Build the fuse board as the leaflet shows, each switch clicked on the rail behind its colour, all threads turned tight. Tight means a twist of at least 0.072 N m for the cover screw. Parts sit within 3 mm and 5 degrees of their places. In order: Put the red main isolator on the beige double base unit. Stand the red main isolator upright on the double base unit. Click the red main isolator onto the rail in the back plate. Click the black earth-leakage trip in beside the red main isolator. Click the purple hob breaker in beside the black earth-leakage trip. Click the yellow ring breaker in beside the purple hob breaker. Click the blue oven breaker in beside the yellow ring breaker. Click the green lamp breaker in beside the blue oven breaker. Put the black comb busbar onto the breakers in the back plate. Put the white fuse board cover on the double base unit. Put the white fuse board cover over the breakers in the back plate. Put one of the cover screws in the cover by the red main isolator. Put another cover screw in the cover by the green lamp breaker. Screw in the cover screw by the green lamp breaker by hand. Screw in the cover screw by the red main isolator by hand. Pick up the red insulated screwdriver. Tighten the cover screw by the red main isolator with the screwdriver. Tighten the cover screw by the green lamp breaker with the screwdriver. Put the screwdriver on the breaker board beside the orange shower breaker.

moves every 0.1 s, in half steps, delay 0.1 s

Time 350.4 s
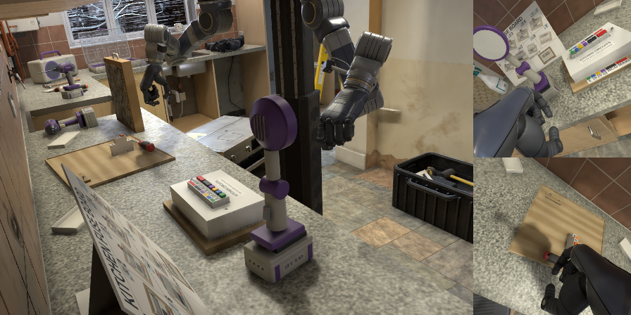C522 R424578596538592510417539460008t518531606i518564608m507543574r490540566l478539559e429545679 L547585458500600500577500563008t517469606i518437608m506456574r490460566l478461560e584577533

B499501445
B499501439
B500500434
B500500430
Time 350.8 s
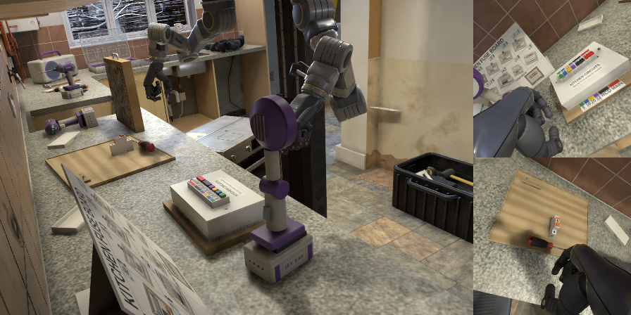C522 R423578617539592503411539476008t518531606i518564608m507543574r490540566l478539559e442545695 L518585459500600500588500548008t517469606i518437608m506456574r490460566l478461560e570577525

B500500426
B500500423
B500500421
B499501420
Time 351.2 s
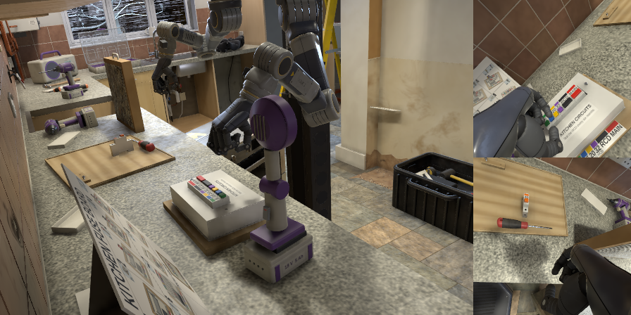C522 R425578642539592494408539497008t518531606i518564608m507543574r490540566l478539559e462545714 L483585466500600500596500527008t517469606i518437608m506456574r490460566l478461560e548577519

B499501419
B499500418
B500500419
B500500420
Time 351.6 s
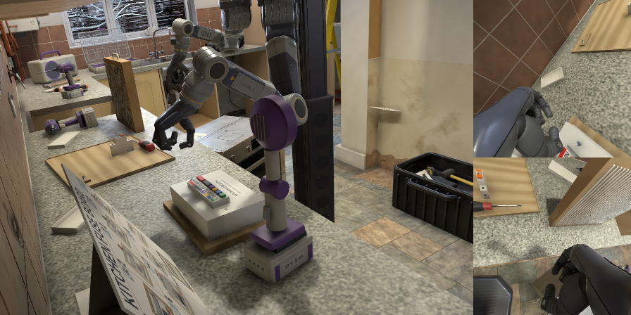C522 R436578668536592485410539520008t518531606i518564608m507543574r490540566l478539559e489545728 L448585483500600500600500502008t517469606i518437608m506456574r490460566l478461560e524577518

B500500422
B500500425
B500501429
B499501432
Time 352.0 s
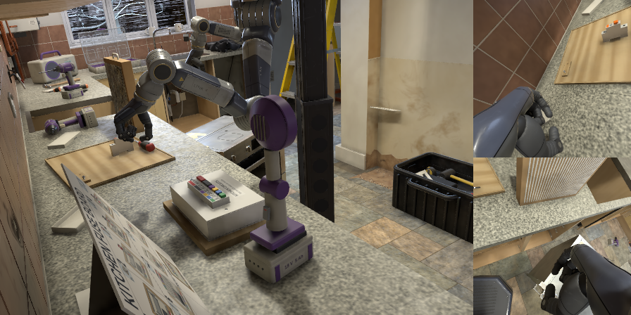C522 R451578690531592476418539541008t518531606i518564608m507543574r490540566l478539559e518545736 L418585508500600500597500478008t517469606i518437608m506456574r490460566l478461560e501577524

B499500437
B500500442
B500500448
B500500454
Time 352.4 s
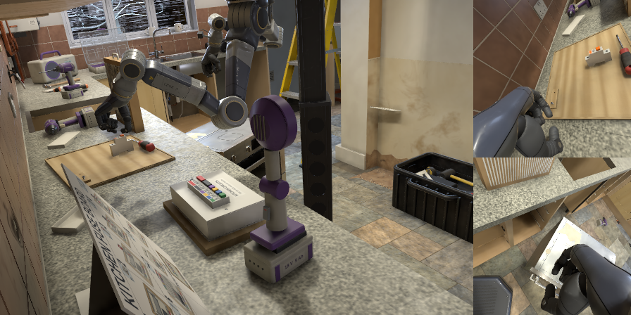C522 R466578703527592471426539555008t518531606i518564608m507543574r490540566l478539559e542545736 L401585530500600500592500461008t517469606i518437608m506456574r490460566l478461560e484577532

B500500460
B500500467
B500500475
B500500482
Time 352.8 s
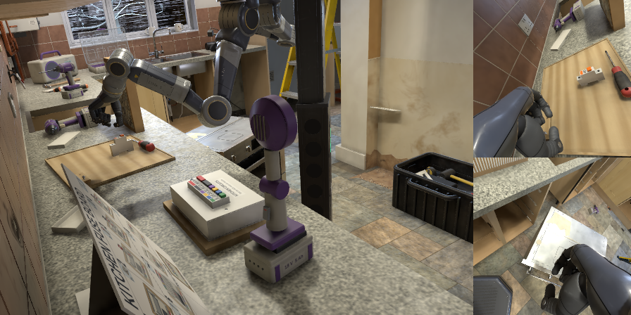C522 R479578712522592468435539565008t518531606i518564608m507543574r490540566l478539559e557545734 L390585550500600500585500448008t517469606i518437608m506456574r490460566l478461560e473577539

B500500489
hold
hold
L473506465500498500500
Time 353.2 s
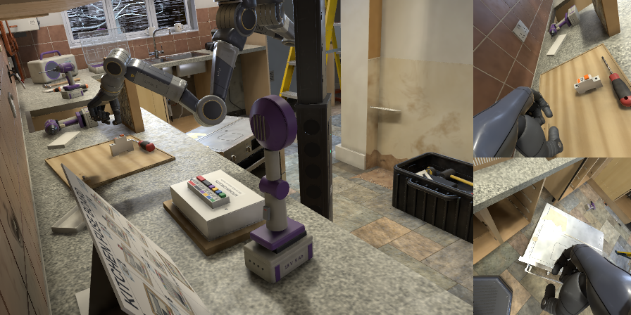C522 R483578714521592467437539568008t518531606i518564608m507543574r490540566l478539559e561545733 L388585556500600500583500445008t517469606i518437608m506456574r490460566l478461560e471577541

L445512433500496500500
L435514421500496500500
L435514421500496500500
L435514421501494502500
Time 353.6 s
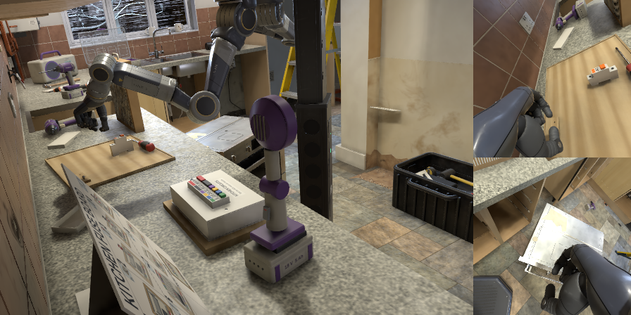C522 R483578714521592467437539568008t518531606i518564608m507543574r490540566l478539559e561545733 L378587544500600500584500446008t517469606i518437608m506456574r490460566l478461560e465571537

L441512426
L465506456498496501500
L491500487498498501500
L502498499
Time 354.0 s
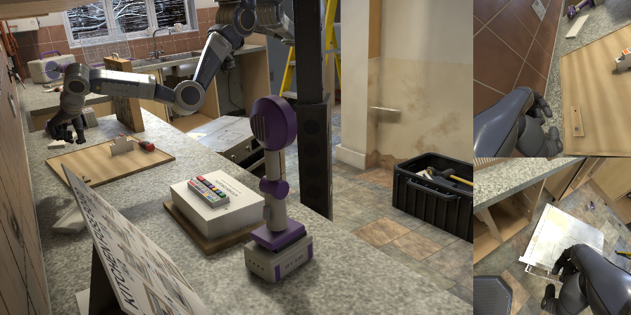C522 R483578714521592467437539568008t518531606i518564608m507543574r490540566l478539559e561545733 L365590530501600501586500449008t517469606i518437608m506456574r490460566l478461560e456562532

hold
L503502501
L499528503
L497554507
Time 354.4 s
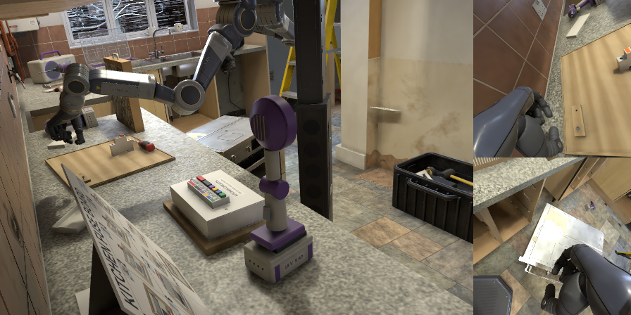C522 R483578714521592467437539568008t518531606i518564608m507543574r490540566l478539559e561545733 L365590530500600500586500449008t517469606i518437608m506456574r490460566l478461560e456563533

L498564508
L499564506
L500558504
L502552503e508508505
